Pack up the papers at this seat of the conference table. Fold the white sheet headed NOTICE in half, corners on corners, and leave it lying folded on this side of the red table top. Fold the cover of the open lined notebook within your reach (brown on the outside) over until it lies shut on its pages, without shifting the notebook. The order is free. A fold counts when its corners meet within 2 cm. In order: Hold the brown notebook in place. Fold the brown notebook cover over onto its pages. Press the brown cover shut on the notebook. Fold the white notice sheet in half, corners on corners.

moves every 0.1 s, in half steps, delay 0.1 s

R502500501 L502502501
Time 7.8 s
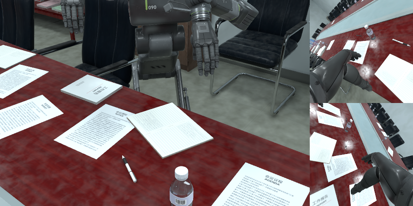C531 R428608568500600500511500401096t515488623i521606624m504606625r487607622l472604602e373561651 L532629520500600500488500599096t515512623i521394624m504394625r487393622l472396602e581613595

R500502500
R494506500500502500500
R486516496499504497500
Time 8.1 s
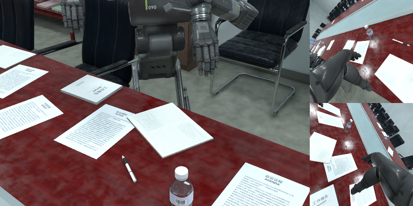C531 R428608567500600500511500401096t515488623i521606624m504606625r487607622l472604602e373561651 L532630520500600500488500599096t515512623i521394624m504394625r487393622l472396602e581613595

R477526493499506497500
R468538489501510498500e480544496
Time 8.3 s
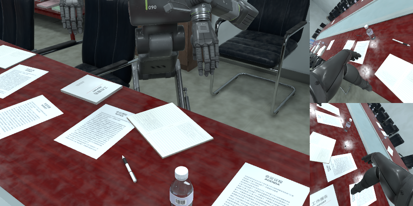C531 R426610567501600500509500400096t515488623i521606624m504606625r487607622l472604602e372564652 L532630520500600500488500599096t515512623i521394624m504394625r487393622l472396602e581613595

R462548486501512498500e476558494
R463562484502512496500e474570494
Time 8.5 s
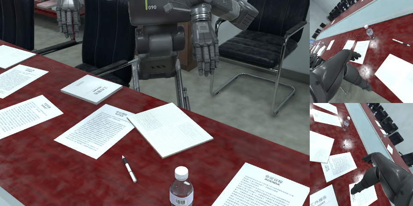C531 R422615565502600500505500400096t515488623i521606624m504606625r487607622l472604602e369571651 L532630520500600500488500599096t515512623i521394624m504394625r487393622l472396602e581613595

R466576483502512496500e479576489
R472590484502512496500e482586486
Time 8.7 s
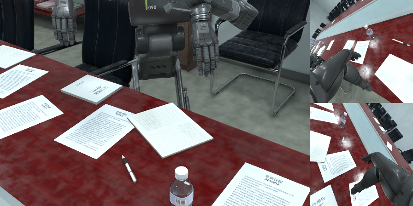C531 R418622564504600501501501400096t515488623i521606624m504606625r487607622l472604602e367579650 L532630520500600500488500599096t515512623i521394624m504394625r487393622l472396602e581613595

R485602485503510497500e487596479
R502608486503506497500e493604471
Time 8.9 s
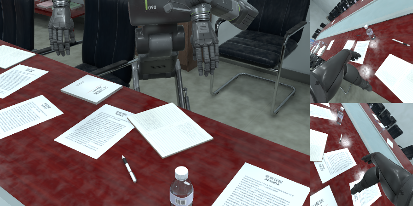C531 R415632562506600501497502400096t515488623i521606624m504606625r487607622l472604602e365589648 L532630520500600500488500599096t515512623i521394624m504394625r487393622l472396602e581613595

R521616485503504497500e501610468
R543612486503500499500e513612458
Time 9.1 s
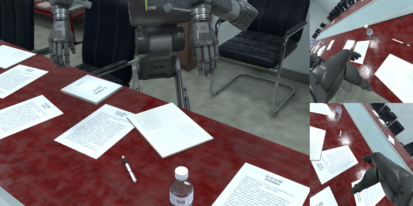C531 R416644560507600503495503400096t515488623i521606624m504606625r487607622l472604602e365601645 L532630520500600500488500599096t515512623i521394624m504394625r487393622l472396602e581613595

R564616488502496501500e525614452
R582604487499494502500e535606448 L502500501
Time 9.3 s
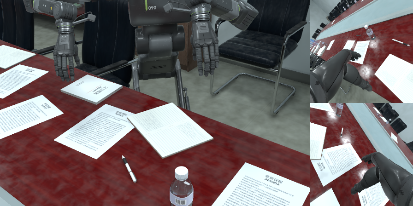C531 R421656558508600504495505400096t515488623i521606624m504606625r487607622l472604602e367613639 L532630520500600500488500599096t515512623i521394624m504394625r487393622l472396602e581613595

R602596491497490503500e546600443
R615582494495486502500e555590443
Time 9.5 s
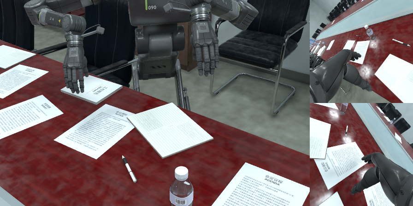C531 R430667557507600504498504400096t515488623i521606624m504606625r487607622l472604602e372624633 L532630520500600500488500599096t515512623i521394624m504394625r487393622l472396602e581613595

R623566498492484503500e561580443
R626550501488482503500e563568444
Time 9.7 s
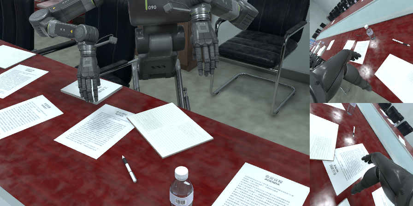C531 R443676556506600503504503400096t515488623i521606624m504606625r487607622l472604602e379633627 L532629520500600500488500599096t515512623i521394624m504394625r487393622l472396602e581613595

R623538506486482503500e566558447
R622526510487480501500e566550452
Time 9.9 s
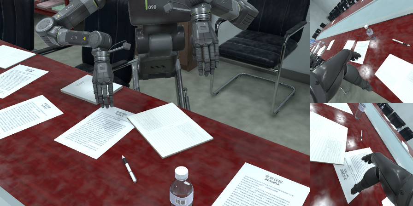C531 R457681556504600498510498401096t515488623i521606624m504606625r487607622l472604602e386640621 L532630520500600500488500599096t515512623i521394624m504394625r487393622l472396602e581613595

R612514513487482501500e562538457
R600508514485484500500e558530461
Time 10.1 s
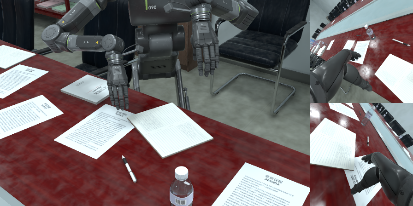C531 R469683556504600494518493402096t515488623i521606624m504606625r487607622l472604602e393644616 L532630520500600500488500599096t515512623i521394624m504394625r487393622l472396602e581613595

R585502514485486500500e549522471
R566500513489488500500e540516478
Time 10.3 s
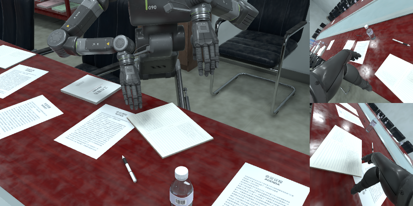C531 R480683557504599488523488403096t515488623i521606624m504606625r487607622l472604602e398646612 L532630520500600500488500599096t515512623i521394624m504394625r487393622l472396602e581613595

R547498511492492499500e529510484
R529500508496494500500e517506490
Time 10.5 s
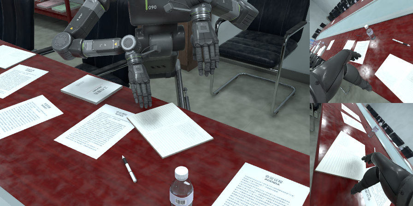C531 R486683558505599485527484405096t515488623i521606624m504606625r487607622l472604602e402648610 L532629520500600500488500599096t515512623i521394624m504394625r487393622l472396602e581613595

R514500504e508502497
Re501500498
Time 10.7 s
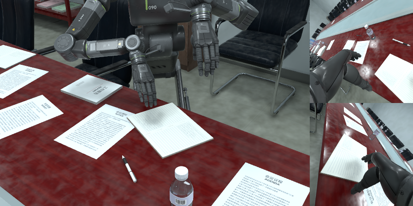C531 R489683559505599484529483406096t515488623i521606624m504606625r487607622l472604602e403648610 L532629520500600500488500599096t515512623i521394624m504394625r487393622l472396602e581613595

hold
hold
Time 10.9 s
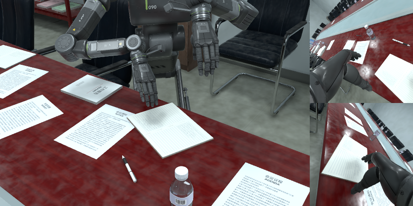C531 R489683559505599484529483406096t515488623i521606624m504606625r487607622l472604602e403648610 L532630520500600500488500599096t515512623i521394624m504394625r487393622l472396602e581613595

hold
Rm500497500
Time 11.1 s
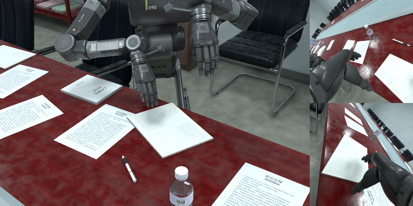C531 R489683559505599484529483406096t515488623i521606624m504606625r487607622l472604602e403648610 L532630520500600500488500599096t515512623i521394624m504394625r487393622l472396602e581613595

Ri498500500m500480498r500487501l500497502
Ri496500500m500453483r500460494l502476507
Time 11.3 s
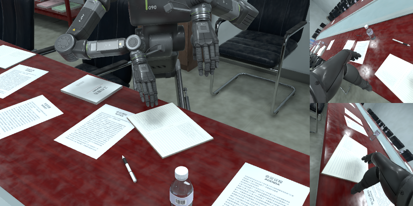C531 R489683559505599484529483406096t515488623i521606624m504599625r488603622l472604603e403648610 L532630520500600500488500599096t515512623i521394624m504394625r487393622l472396602e581613595

Ri495500500m502445459r502440468l506444494
Rm503463455r503451451l507440465
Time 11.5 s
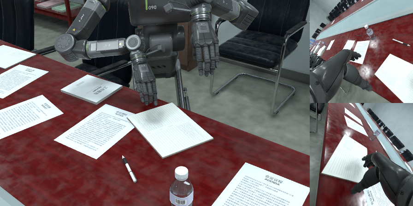C531 R489683559505599484529483406079t515488623i517606624m504557606r487562612l474573609e403648610 L532630520500600500488500599096t515512623i521394624m504394625r487393622l472396602e581613595

Ri498500500m502487469r503478455l504465454
Rr501496477l501493468
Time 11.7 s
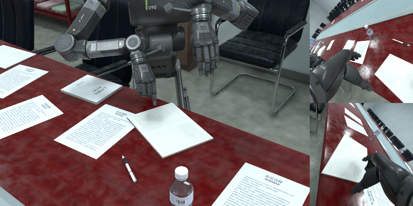C531 R489683559505599484529483406071t515488623i516604624m506544578r490540575l479537574e403648610 L532630520500600500488500599096t515512623i521394624m504394625r487393622l472396602e581613595

Rl500501487
Rr500500498
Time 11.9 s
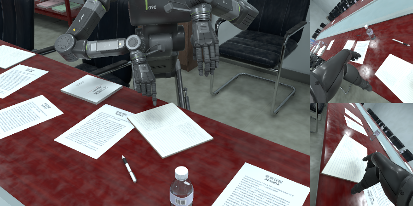C531 R489683559505599484529483406072t515488623i515605624m506544575r490540568l478539562e403648610 L532630520500600500488500599096t515512623i521394624m504394625r487393622l472396602e581613595

Rr500500498l501500498 Lt509495502i500496498m500499500
Lt540471500i501488494m500489498r500496499l500499499
